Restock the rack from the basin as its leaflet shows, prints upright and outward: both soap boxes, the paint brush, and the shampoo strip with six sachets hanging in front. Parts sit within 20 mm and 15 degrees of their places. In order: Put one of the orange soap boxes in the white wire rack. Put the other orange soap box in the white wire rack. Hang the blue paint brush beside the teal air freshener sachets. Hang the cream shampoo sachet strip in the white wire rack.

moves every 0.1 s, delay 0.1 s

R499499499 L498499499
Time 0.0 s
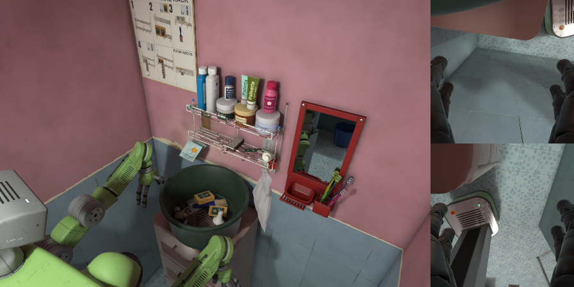C535 R503768383500600500588500453126t518426647i518574647m482574647r482426647e447729335 L423731474502600500451501413126t518574647i518426647m482426647r482574647e381687411

R499496499 L498497499
R499490499e501491501 L498490499e500491501
R498482499e501483501 L499481499e500483501
R498475499e501477501 L499474498e501476501
R499474499e501476501 L498475498e500476501
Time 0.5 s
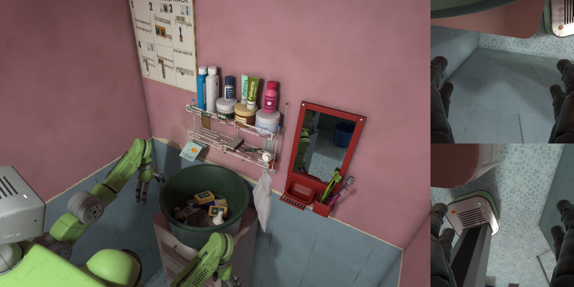C535 R503761383500600500588500453126t518426647i518574647m482574647r482426647e447723335 L423724474502600500451501413126t518574647i518426647m482426647r482574647e381681411

R499475499e501476501 L498475498e500476501
R499477499e501478501 L498478499e500478501
R499482499e500482500 L499482499e500481501
R499490499e500489500 L498491499e500489501
L498497499
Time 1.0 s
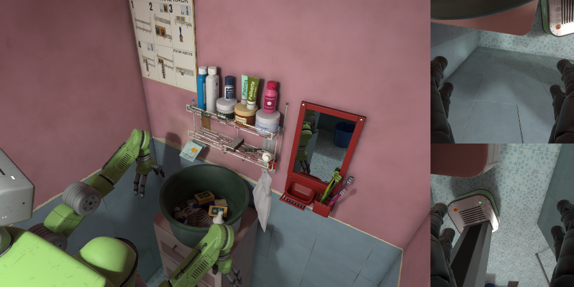C535 R503752383500600500588500453126t518426647i518574647m482574647r482426647e447713335 L423714474502600500451501413126t518574647i518426647m482426647r482574647e381671411

hold
hold
hold
R498499500
R497499501 L495499498 B501500498
R496499503500499500500 L492499498500499500500 B502501494
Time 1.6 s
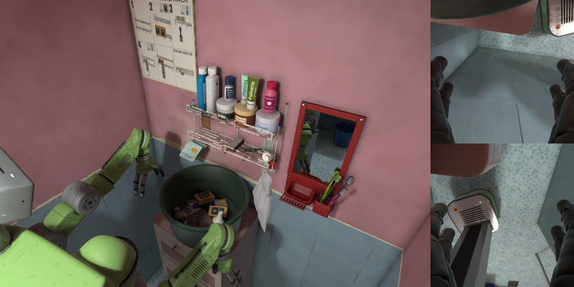C535 R503752383500600500588500453126t518426647i518574647m482574647r482426647e447712335 L423714474502600500451501413126t518574647i518426647m482426647r482574647e381671411

R495499504500498500500 L489499499500498500500 B502501490
R494499506500497500500 L486499499500497500500 B503501487
R492499507500497500500 L482499498500497500500 B504501485
R492499509500496500500 L480499498500496500500 B505502482
R491499510500496500500 L478500498500496500500 B505502480
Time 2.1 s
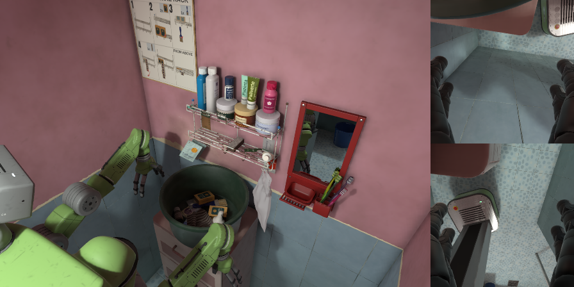C535 R503752383500600500588500453126t518426647i518574647m482574647r482426647e447712335 L422714474502600501451501413126t518574647i518426647m482426647r482574647e381672411

R490499510501496500500 L477500498500496500500 B506502478
R489499510501496500500 L476500498500496500500 B506502478
R489499511500495500500 L475499498500495500500 B506502477
R490499511500495500500 L476499498499495500500 B506502477
R490499510500496500500 L477499498499496501500 B506502478
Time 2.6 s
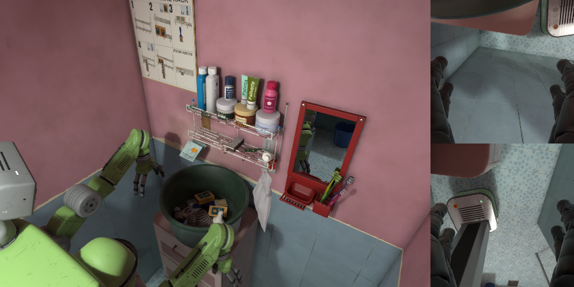C535 R503752383500600500589500454126t518426647i518574647m482574647r482426647e448712334 L423714474502600501452502412126t518574647i518426647m482426647r482574647e381675412

R491499510501496500500 L478499498500496501500 B505502479
R491499509501496500500 L479500498500496500500 B505502481
R492499507500497500500 L482499498500497500500 B504501483
R493499506500498500500 L485499498500498500500 B504501486
R495499505500498500500 L488500498499498501500 B503501489
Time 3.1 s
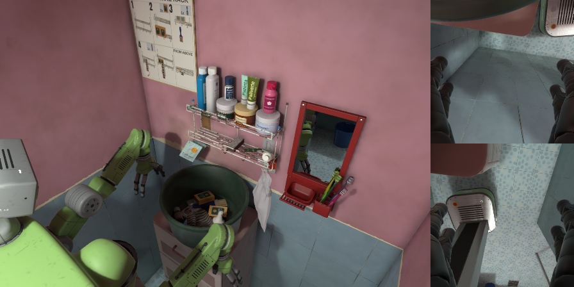C535 R503751383500600500588500453126t518426647i518574647m482574647r482426647e448711333 L423714474502600501451502413126t518574647i518426647m482426647r482574647e381677413

R497500503 L492499499 B502501492
L495500500500499500500
R498499500 L497499499
hold
hold
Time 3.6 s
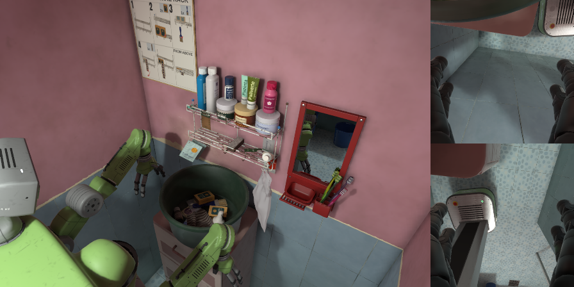C535 R504752383500600500588500453126t518426647i518574647m482574647r482426647e448711333 L423714474502600501451502413126t518574647i518426647m482426647r482574647e381677413

hold
hold
R505492503502499498500t500503500i500498500m500498500r500502500
R512483506504497495500t500508500i500492500m500492500r500508500
R521469511507493492500t500512500i500488500m500488500r500512500
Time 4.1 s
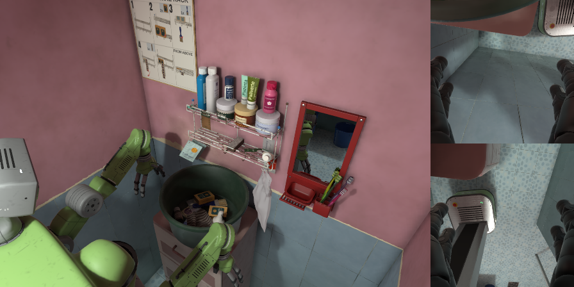C535 R505749384502600502589499453126t518428647i518572647m482572647r482428647e448711334 L423714474502600501451501413126t518574647i518426647m482426647r482574647e381677413

R527459515509489489500t500510500i500489500m500489500r500511500
R530451518509483486500t500508499i500490499m500490499r500511499
R528451518507478485500t500506500i500489500m500489500r500511500
R524452519504471484500t500505500i500489500m500489500r500511500
R520454520500465484500t500506500i500488500m500488500r500511500
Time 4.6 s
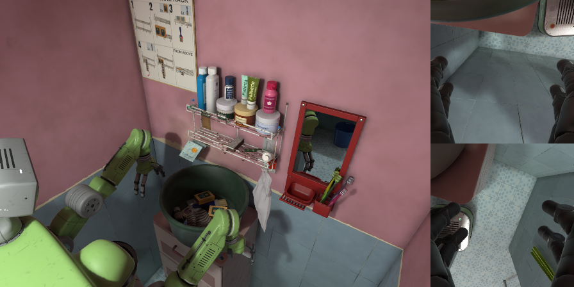C535 R520727393520596518597484480095t518443647i518554647m482554647r482446647e456708339 L423714474502600501451502413126t518574647i518426647m482426647r482574647e381677413

R515459521496460484500t500507500i500496500m500496500r500504500
R510465521492457484500t500508500i500496500m500496500r500505500
R505471522490455485500t500508500i500497500m500497500
R501476521488455486500t500505500i500486499m500486499r500514499
R498479521488455486500t500498500i500499500m500499500r500501500
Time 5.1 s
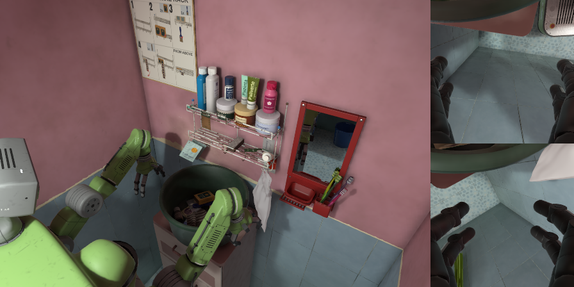C535 R527708406528592526570461560072t518455647i518543647m482543647r482457647e467702351 L423714474502600501451502413126t518574647i518426647m482426647r482574647e381677413

R496482521487455487500t500501500i500501500m500501500
R494484521487455489500t500502500r500495500
R492486521486455489500i500502500m500502500
R490488521486454489500
R489489520486454490500
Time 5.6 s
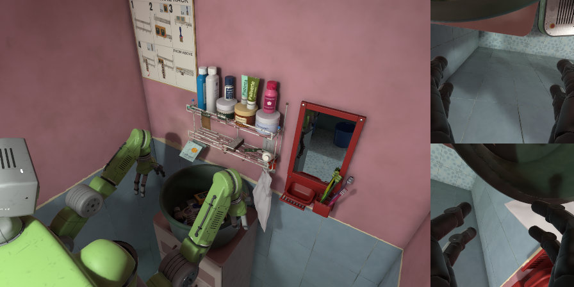C535 R524700417526593525493476597071t518456647i518543647m482543647r482456647e470694359 L423714474502600501451502413126t518574647i518426647m482426647r482574647e381677413

R487491520487453491500
R486493520487454492500
R485494519487454493500
R483495519488454493500
R482498519489454494500
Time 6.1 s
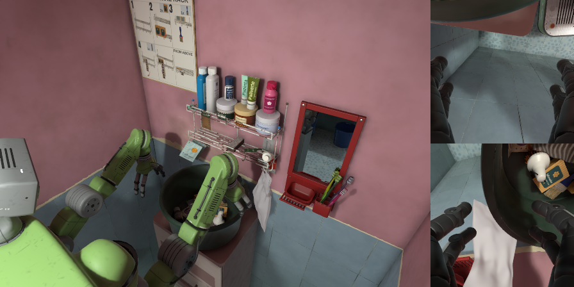C535 R518697427519596521426500567071t518456647i518543647m482543647r482456646e469686364 L423714474502600501451502413126t518574647i518426647m482426647r482574647e381677413

R481500520489454496500
R479503521490453498500
R477507522491453499500
R476515525493455501500
R475522528494457502500
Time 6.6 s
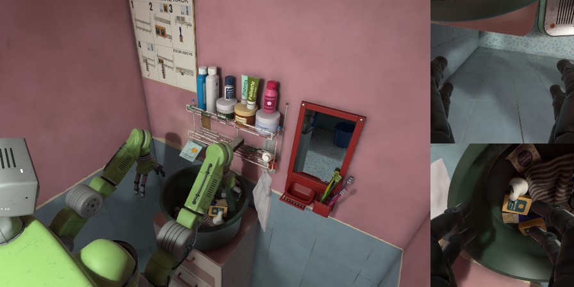C535 R508700439508599515401510488071t518456647i518543647m482543647r482456646e468678372 L423714474502600501451502413126t518574647i518426647m482426647r482574647e381677413

R477531528495461502500
R478538527495464501500
R478540523495463499500
R476537517494460496500
R474532511494458495500
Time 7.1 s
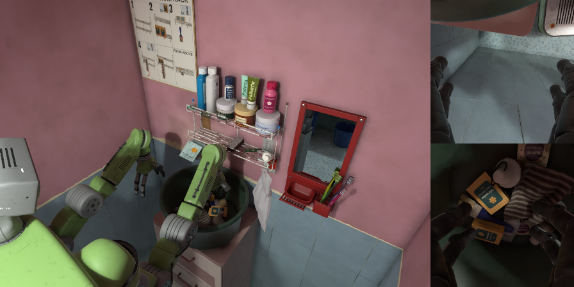C535 R496718453499600505434503425071t518456647i518544647m482543647r482456646e467685384 L423714474502600501451502413126t518574647i518426647m482426647r482574647e381677413

R474526507494458495500
R480517503495467496500
R486511501497478497500
R493505499499489498500
Re498481496
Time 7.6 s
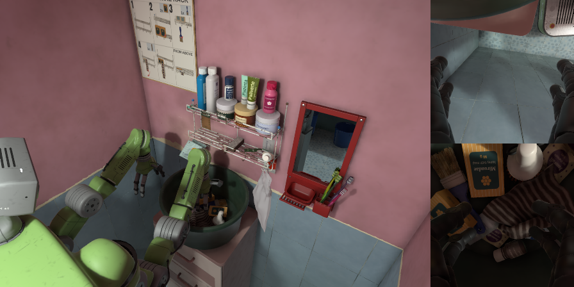C535 R486729456506600496486497401071t518456647i518544647m482543647r482456646e460692389 L423714474502600501451502413126t518574647i518426647m482426647r482574647e381677413

R500498499500500500500
R500498499
hold
hold
hold
R499499497
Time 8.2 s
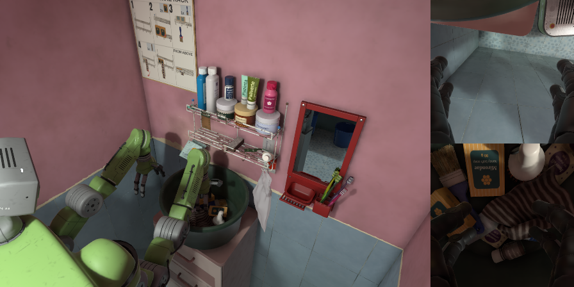C535 R487729456506600496487497401071t518456647i518544647m482543647r482456646e460693390 L423714474502600501451501413126t518574647i518426647m482426647r482574647e381677413

R498498496
hold
hold
hold
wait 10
R506501502500500499500
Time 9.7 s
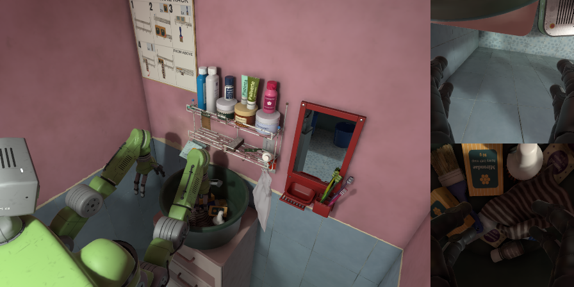C535 R486728456506600496487497401071t518456647i518544647m482543647r482456646e460693389 L423714474502600501451501413126t518574647i518426647m482426647r482574647e381677413

R513503506501500498500e506499508
R522505512502500497500e509497510 Le501499502
R527507515502500495500
R524507513502500495500
R517504509
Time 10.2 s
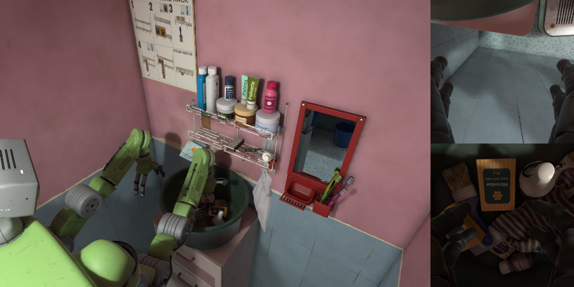C535 R496731462511599497486498401071t518456647i518544647m482544647r482456646e464692394 L423714474502600501451502413126t518574647i518426647m482426647r482574647e381677413

R509501504502500498500
hold
hold
hold
hold
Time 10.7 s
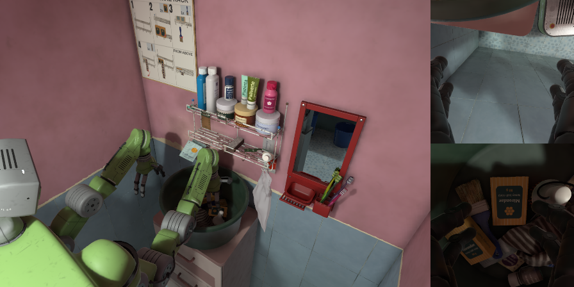C535 R500732464513599498486500401071t518456647i518544647m482544647r482456646e465692395 L423714474502600501451502413126t518574647i518426647m482426647r482574647e381677413

R499500499
hold
hold
hold
hold
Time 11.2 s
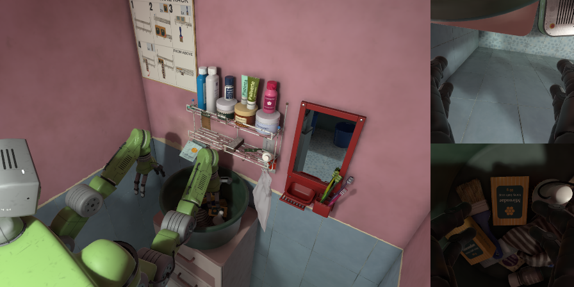C535 R500732464513599499486500401071t518456647i518544647m482544647r482456646e465692395 L423714474502600501451501413126t518574647i518426647m482426647r482574647e381677413

hold
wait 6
R499501499
R498503500500500501500
R498505500
R499506498500501501500
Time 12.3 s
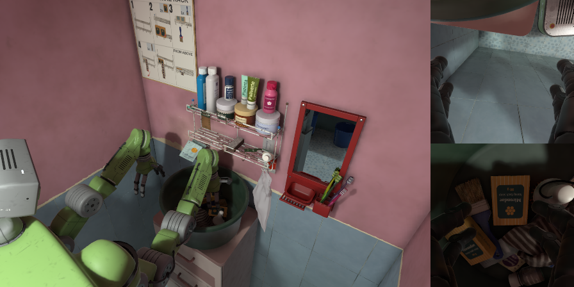C535 R500733464512599499486500401071t518456647i518544647m482544647r482456646e465692395 L423714474502600501451502413126t518574647i518426647m482426647r482574647e381677413

R499506497
R500505496501500500500
R500504495
R499503496
hold
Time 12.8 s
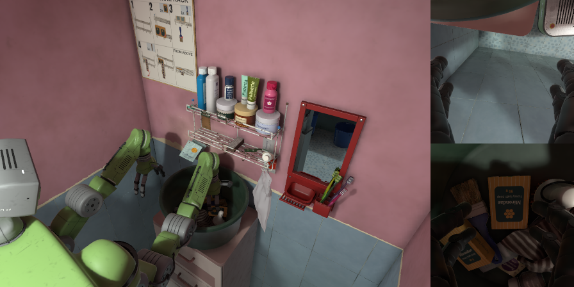C535 R500737463512599499486501401071t518456647i518544647m482544647r482456646e465695394 L423714474502600501451501413126t518574647i518426647m482426647r482574647e381677413

hold
hold
R500499499
R501499501 B498500500
R502499503 B494500500
R502498505500499499500 B491500500
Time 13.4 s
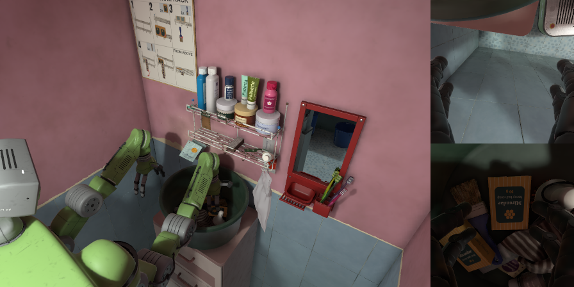C535 R500737464512599499486501401071t518456647i518544647m482544647r482456646e465695394 L423714474502600501451501413126t518574647i518426647m482426647r482574647e381677413

R503497507 B488500500
R503497509 B487500500
R504498510 B486500500
R504499510 B487500500
R504500509 B488500500
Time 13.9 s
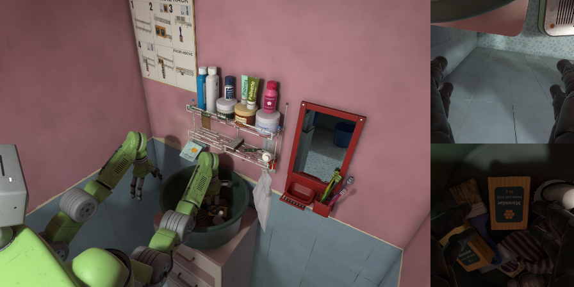C535 R500737463512599499487500401071t518456647i518544647m482544647r482456646e465688393 L420714468502600501451502413126t518574647i518426647m482426647r482574647e378677407

R503500507 B491500500
R502499504 B494500500
R500499501
hold
hold
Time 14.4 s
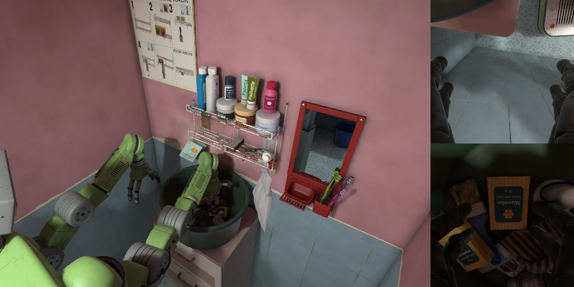C535 R500737463512599499487501401071t518456647i518544647m482544647r482456646e464682392 L419714465502600501451502413126t518574647i518426647m482426647r482574647e377677404

R499506498500500501500
R499513496
R499515493501500501500
R498514490501499501500
R498511490500499501500
